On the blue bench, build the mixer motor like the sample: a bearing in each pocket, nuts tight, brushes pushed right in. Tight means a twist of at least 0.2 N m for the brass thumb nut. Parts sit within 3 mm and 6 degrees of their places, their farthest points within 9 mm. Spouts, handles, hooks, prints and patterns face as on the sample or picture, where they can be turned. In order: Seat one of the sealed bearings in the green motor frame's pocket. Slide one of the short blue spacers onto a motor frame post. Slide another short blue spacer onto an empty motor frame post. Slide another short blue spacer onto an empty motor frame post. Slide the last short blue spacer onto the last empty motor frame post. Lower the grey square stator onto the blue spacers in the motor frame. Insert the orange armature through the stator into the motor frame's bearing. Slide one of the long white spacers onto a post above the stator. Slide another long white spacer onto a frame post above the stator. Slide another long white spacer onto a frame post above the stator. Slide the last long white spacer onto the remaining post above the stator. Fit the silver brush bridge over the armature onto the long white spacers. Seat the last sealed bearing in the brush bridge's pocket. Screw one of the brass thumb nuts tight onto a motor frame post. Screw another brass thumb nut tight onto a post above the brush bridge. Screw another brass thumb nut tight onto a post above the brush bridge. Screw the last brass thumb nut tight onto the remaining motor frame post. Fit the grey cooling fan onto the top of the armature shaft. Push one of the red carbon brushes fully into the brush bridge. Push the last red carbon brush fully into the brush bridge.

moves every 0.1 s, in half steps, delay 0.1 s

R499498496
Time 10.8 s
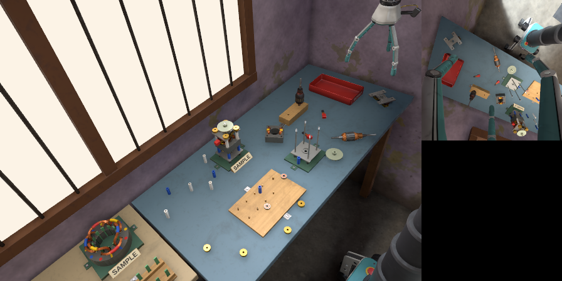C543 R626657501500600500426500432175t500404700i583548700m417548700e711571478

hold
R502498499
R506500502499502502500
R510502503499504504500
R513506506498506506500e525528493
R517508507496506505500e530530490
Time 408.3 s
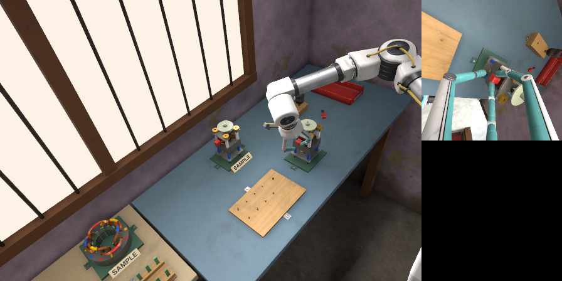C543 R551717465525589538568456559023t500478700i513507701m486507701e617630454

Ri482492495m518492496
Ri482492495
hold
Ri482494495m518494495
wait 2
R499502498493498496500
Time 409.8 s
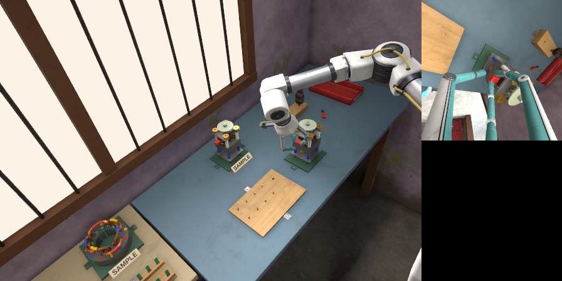C543 R551716465533590529564456563021t500478700i513505703m487505703e613632454

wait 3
R499498496i491497498m509497498
R499494496i500500501m500500501
R494482492t500499500i501500500m499500500
R491464489t500498500i501501499m499501499
R493436494500498500500t500497500i501501499m499501499
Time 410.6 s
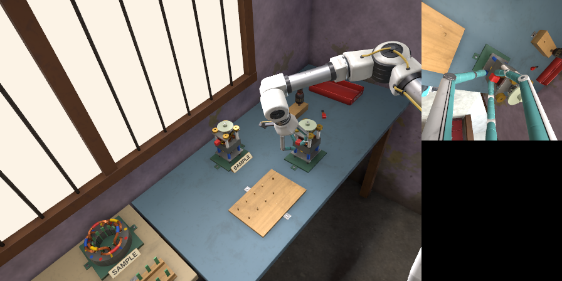C543 R550715464533590529564456563024t500477700i514505704m485505704e613631454

R506412508498496501500t500496500i502502499m498502499
R528402540493490502500t500493499i506505498m494505498
R552404570488482505500t500496500i507505498m493505498
R570424596484476506500t500501500i504504498m496504498
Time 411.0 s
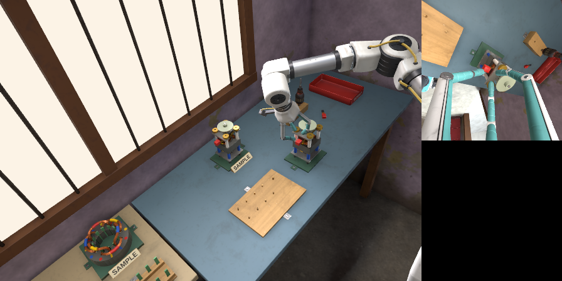C543 R552701468531591528562458567034t500471699i518509702m482509702e616626453

R580448611481472507500t500504500i500501498m500501498e604496508
R583490616483470508500t500504500
R581528614485470508500t500504500
R577562606488470507500t500504500m501500500
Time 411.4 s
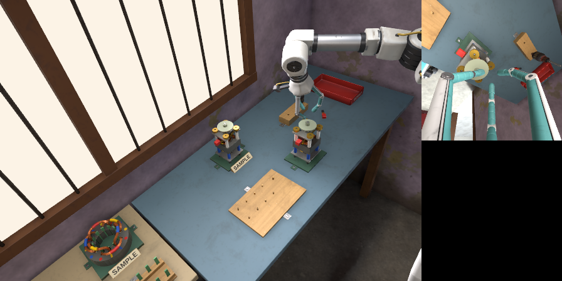C543 R565694487523595522551469580034t500474700i519511699m480511700e634624454

R572580601489472507500t500503500
R569590598489472507500
R570592596491474510500
R570592594491472510500
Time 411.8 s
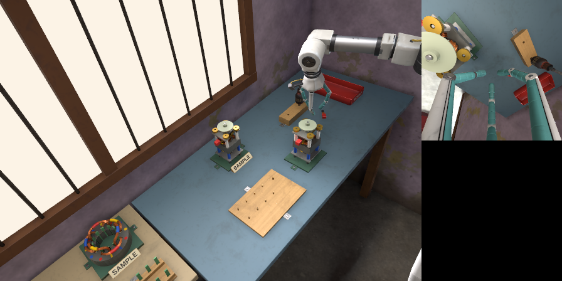C543 R577709505515597518538478590032t500478700i519511699m481511700e647633455

R570592594491474510500
R568592593491474510500
R567590593491474508500
R561582585493476508500
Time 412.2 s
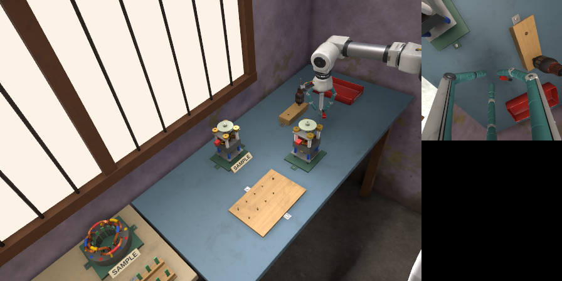C543 R589726522507599513524486596032t500478700i519511699m481511700e653642455

R552568572494480507500
R539550551496484505500
R526532533499488504500
R512514516
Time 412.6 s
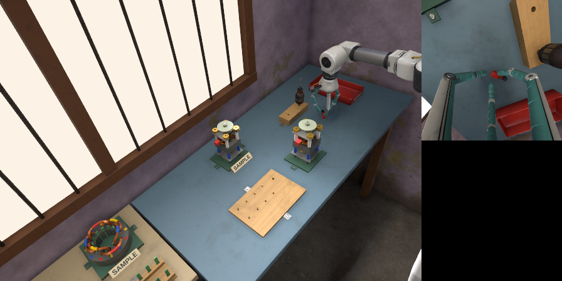C543 R598738534502600509513491599032t500478700i519511699m481511700e651650456

hold
R501498498
hold
hold
hold
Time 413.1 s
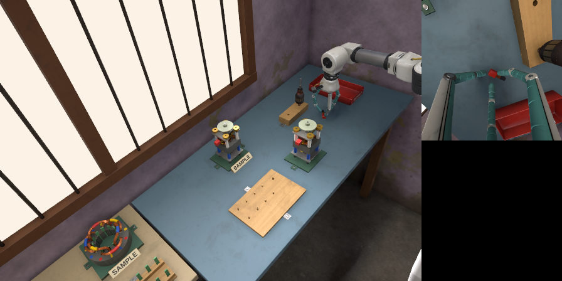C543 R599739536501600509511491599032t500478700i519511699m481511700e650651456

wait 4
R501496496
hold
hold
R499510496
R499524498498498499500
R499534498
R498532499
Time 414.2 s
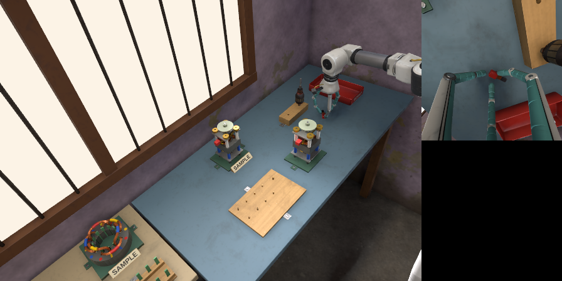C543 R599742536501600509511491599032t500478700i519511699m481511700e649652456

R499520496
hold
R499498496
hold
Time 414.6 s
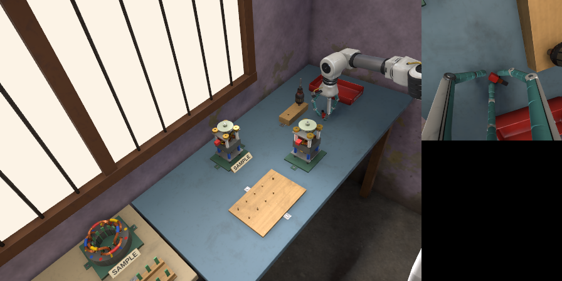C543 R599746536501600508510492599032t500478700i519511699m481511700e648654456

hold
Rt500503501i497499501m504498501
hold
Rt500504501i496498501m504498500
Rt500505500i495497500m505497499
Rt500506499i495497499
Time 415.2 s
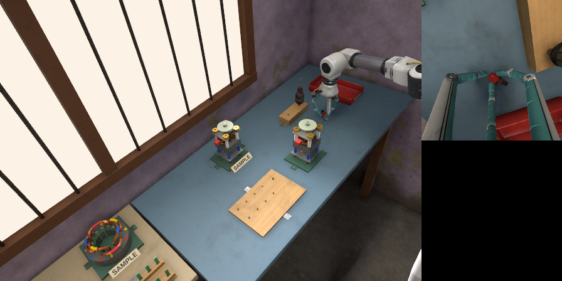C543 R598746536501600508510492599025t500481701i517510700m485509700e648655456

Rt500506499
Ri493497498m505498499
Rm507498498
Rt500504499i492498498
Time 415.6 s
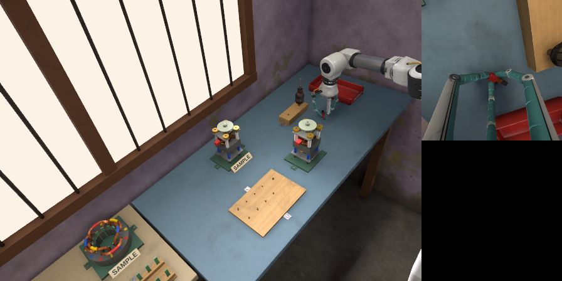C543 R598746536501600508510492599017t500487700i514508700m486507700e648655456

Rt500505499i492498498m508499498
Rt500507498m509499498
Ri492498498
hold
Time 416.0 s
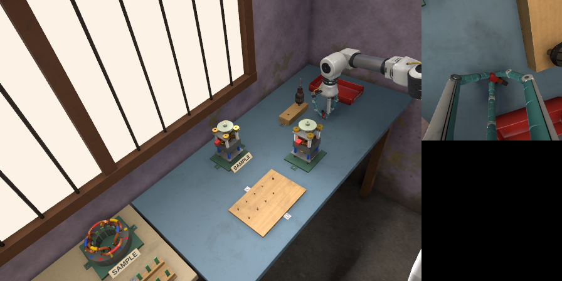C543 R598746536501600508510492599015t500489700i514508700m487508700e648655456

R501494496
R501480496e491492503
R499462496500502500500
R495446488499520502500
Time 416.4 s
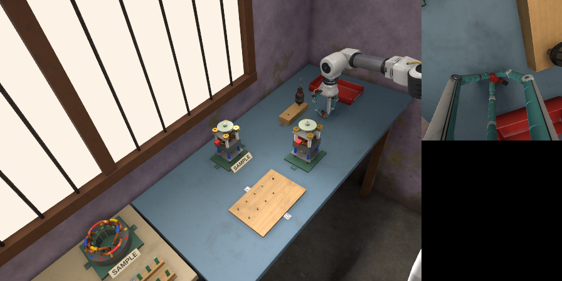C543 R599746536501600508510492599015t500490699i514509700m487509700e648654456

R494442479498544501500
R490452470497570503500
R487464465496586505500
R487474461494596505500
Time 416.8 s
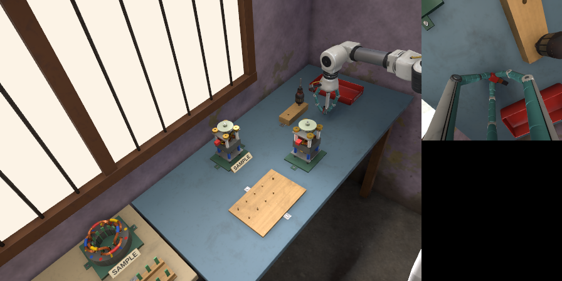C543 R597737533501600507531493595015t500490699i514509700m487509700e649649456

R487476461494600507500
R485476460494602507500
R485476460494602507500
R485474460494602505500
